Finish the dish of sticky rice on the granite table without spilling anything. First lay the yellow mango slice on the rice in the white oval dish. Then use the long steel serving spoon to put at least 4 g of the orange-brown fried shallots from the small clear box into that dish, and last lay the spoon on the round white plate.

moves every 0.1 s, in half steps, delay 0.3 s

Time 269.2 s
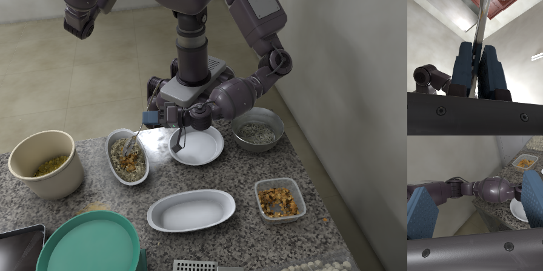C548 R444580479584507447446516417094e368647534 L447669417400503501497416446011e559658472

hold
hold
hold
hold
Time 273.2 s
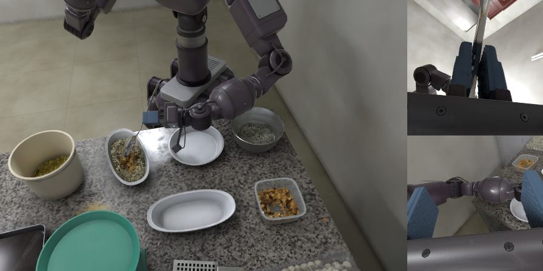C548 R444580479584507447446516417094e368647534 L447669417400503501497416446011e559658472

hold
hold
hold
hold
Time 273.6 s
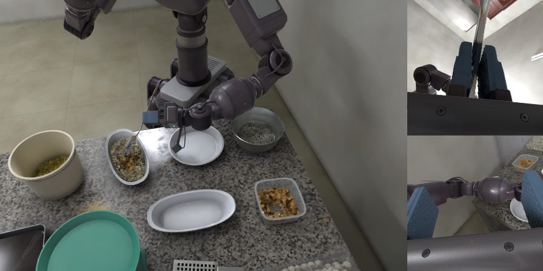C548 R444580479584507447446516417094e368647534 L447669417400503501497416446011e559658472

hold
hold
hold
hold
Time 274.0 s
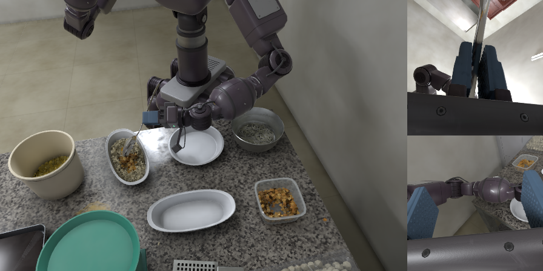C548 R444580479584507447446516417094e368647534 L447669417400503501497416446011e559658472

hold
hold
hold
hold
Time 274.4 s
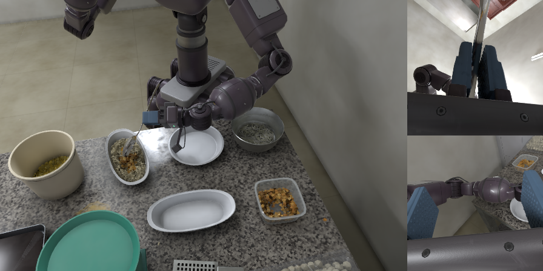C548 R444580479584507447446516417094e368647534 L447669417400503501497416446011e559658472

hold
hold
hold
L496482499502498495500
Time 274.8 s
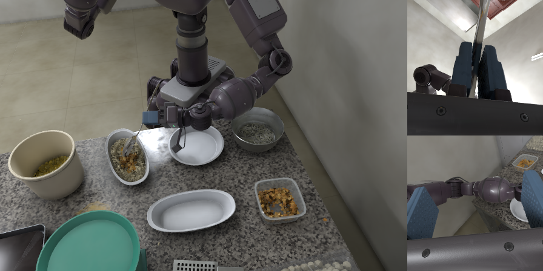C548 R444580479584507447446516417094e368647534 L447669417400503501497416446011e559658472

L491462499504496488500
L487434494507492478500
L492420488511488471500
L512416475514486466500
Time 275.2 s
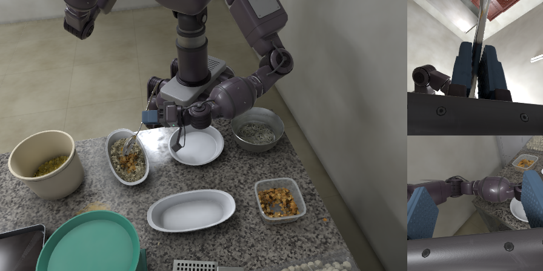C548 R444580479584507447446516417094e368648534 L447667417400505500496417444011e560657471

L536428464514484461500
L557446455516484461500e523334469
L565460450515484463500
L565474450516486465500
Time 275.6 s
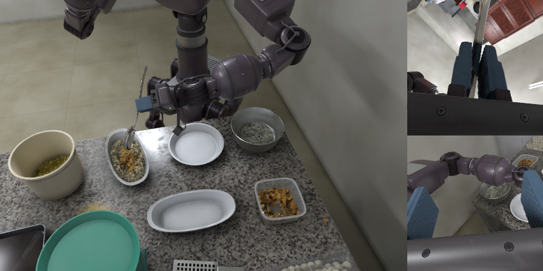C548 R444580479584507447446516417094e368647534 L447652414404526493484424437011e566630458

L564472446514486466500
L564476446514486466500
L566478446514484466500
L566484446514486466500
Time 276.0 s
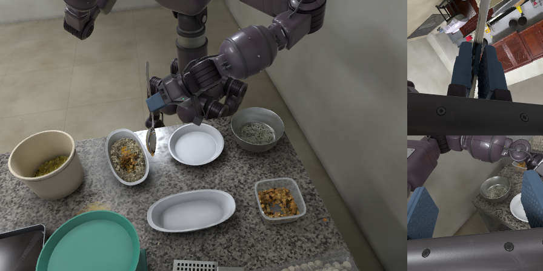C548 R444580479584507447446516417094e368648534 L460644404415551487473437427011e570601454

L565486444514486466500
L565490444516486465500
L567494441513486464500
L567496441513486464500
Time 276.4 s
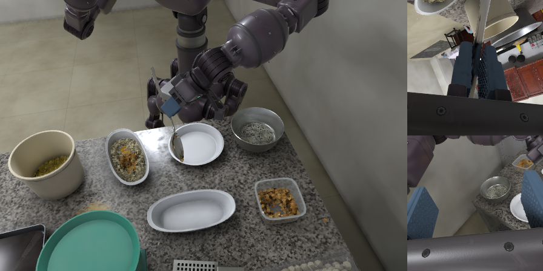C548 R444580479584507447446516417094e368648534 L473640393431571485468452418011e570590454

L567500441514486466500
L569502441514486466500
L570506440514486466500
L572508439514486466500
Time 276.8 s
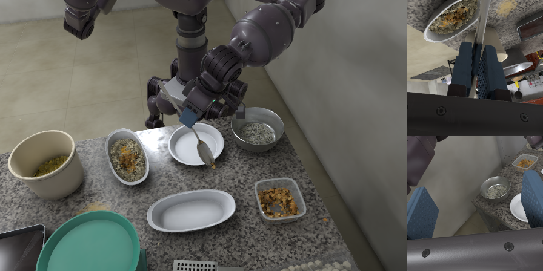C548 R444580479584507447446516417094e368648534 L487639381453587488467469411011e566587452

L573510441514486466500
L568512445512488468500
L560512452509490471500
L548512460507492477500
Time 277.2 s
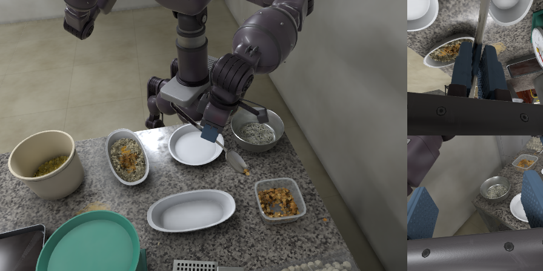C548 R444580479584507446446516417094e368648534 L502640369475597494471486405011e557588447

L536508471507494483500
L520506485505498490500
hold
hold
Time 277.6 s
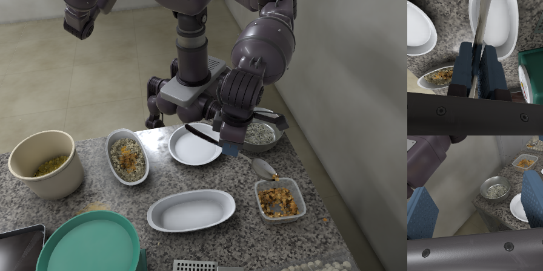C548 R444580479584507446446516417094e368648534 L514642360494600499477498403011e546590442

L500500500
hold
hold
R499508498e494504500 L497510499
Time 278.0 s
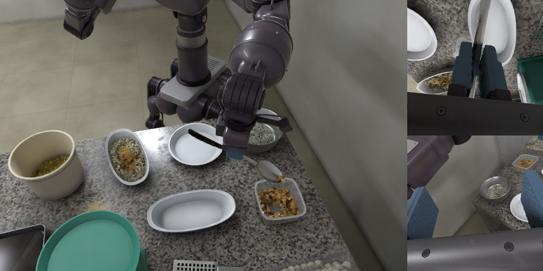C548 R444580479584507447446516417094e368648534 L516642359497600501477500403011e541591441

R496524495502500499500e480514496 L497528499501500497500e506524492
R495544491e471532489 L499552498e514544487
R494560489504500499500e470546485 L499568496504500499500e523556486
R498560494e475554481 L501566496e527556487
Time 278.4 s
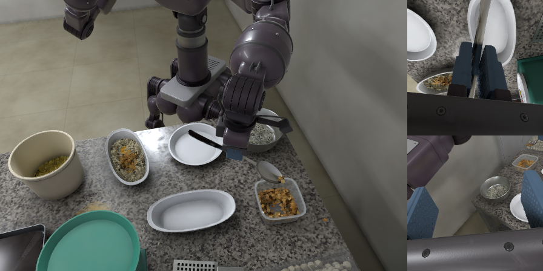C548 R444581479584507447446516417094e368648534 L516643359497600501477500403011e541592441

R499550503e479550475 L500550500e528550488
R501540504e485546467 L501538502e530544490
R501536502e487544462 L501534502e529542492
R504534505498500501500e490540457 L503530501e529542492
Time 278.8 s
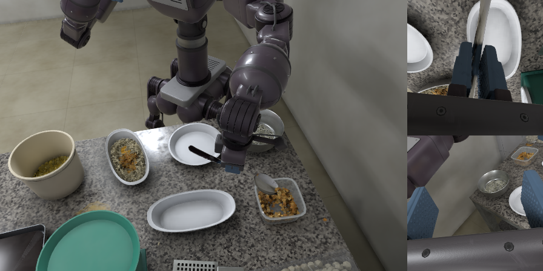C548 R443593477584508447446519418094e362656532 L516657358498600503477502403011e545602438

R505520509e490530446 L503514501498498501500e530538496
R506502511496500501500e494510458 L501494502497500503500e523522500
R504494507 L501486502497500503500e513508502
Le503500501
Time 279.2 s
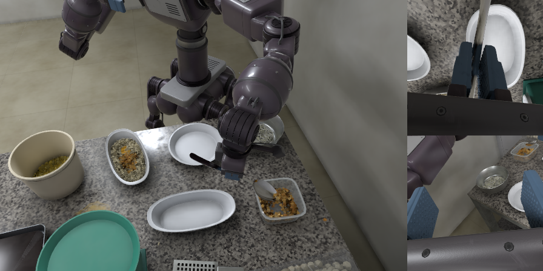C548 R443600478584508446446518418094e359666524 L516664358498600502477502403011e551611436

hold
hold
hold
hold
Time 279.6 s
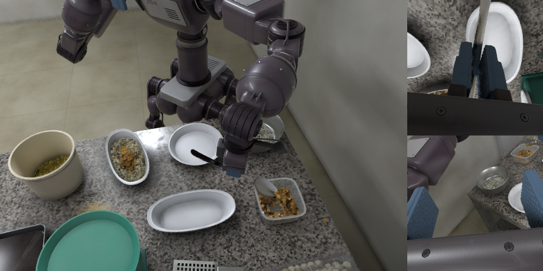C548 R445599480584507446446516417094e359666519 L516661359496600500478499403011e554614437

hold
hold
hold
hold
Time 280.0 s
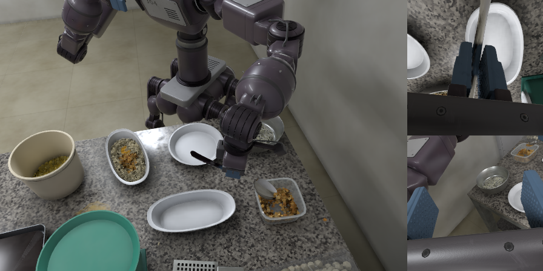C548 R444599479584507446446516417094e359667519 L516662359496600500478500403011e554614437

hold
hold
hold
hold
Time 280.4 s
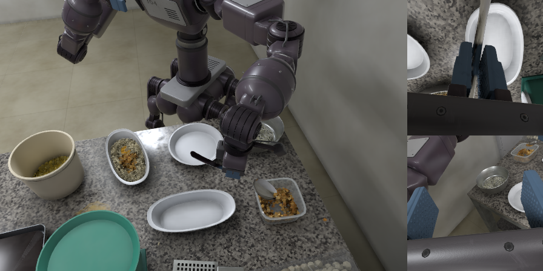C548 R444600479584507446446516417094e359667519 L516662359496600501478500403011e554614437

hold
hold
hold
hold
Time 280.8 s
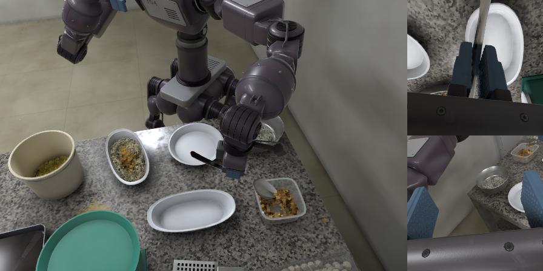C548 R444600479584507446446516417094e359667519 L516662359496600501478500403011e554614437

hold
hold
hold
hold
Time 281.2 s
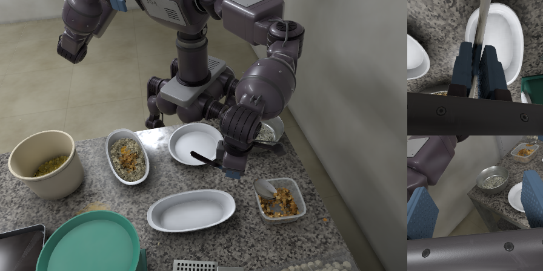C548 R444600479584507446446516417094e359667519 L516662359496600501478500403011e554614437

hold
hold
hold
hold
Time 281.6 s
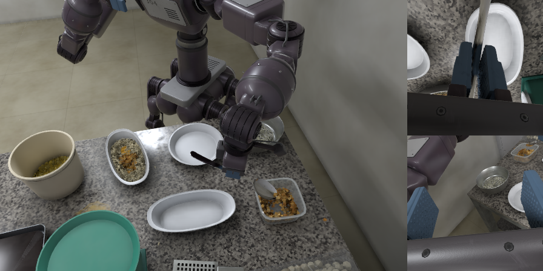C548 R444600479584507446446516417094e359667519 L516662359496600501478500403011e554614437

hold
hold
hold
hold
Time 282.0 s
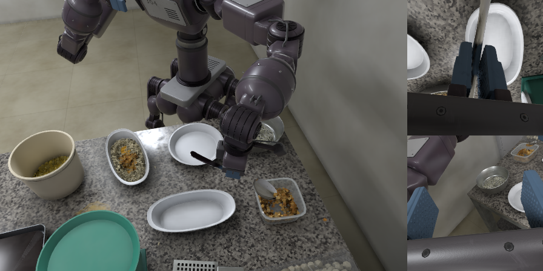C548 R444600479584507446446516417094e359667519 L516662359496600501478500403011e554614437

hold
hold
hold
hold
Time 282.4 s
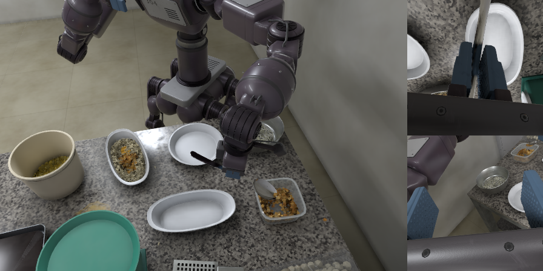C548 R444600479584507446446516417094e359667519 L516662359496600501478500403011e554614437

hold
hold
hold
hold
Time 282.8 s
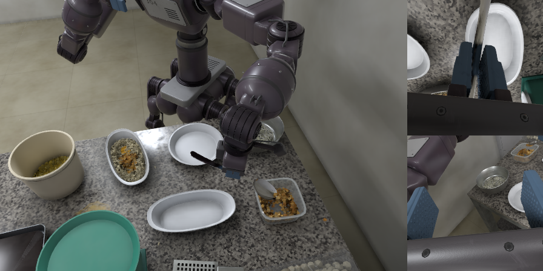C548 R444600479584507446446516417094e359667519 L516662359496600501478500403011e554614437

hold
hold
hold
hold
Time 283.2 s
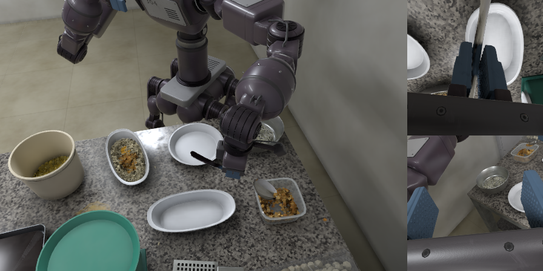C548 R444600479584507446446516417094e359667519 L516662359496600501478500403011e554614437

hold
hold
hold
hold
